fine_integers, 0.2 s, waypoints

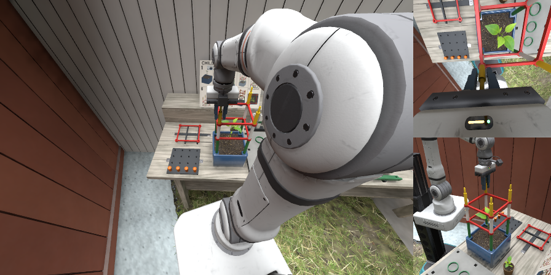R 404 -64 374, -1 0 -100, -32 -95 0, 22. Base. Head -18 48. Camera -1 126 735, 64 -21 -74, -31 -95 0
40411,-6363,37406,-30965,5095,132,2163,0,0,0,-3130,8366

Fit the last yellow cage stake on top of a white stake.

40415,-6366,37397,-30964,5094,127,3093,-1,-2,0,-3106,8374
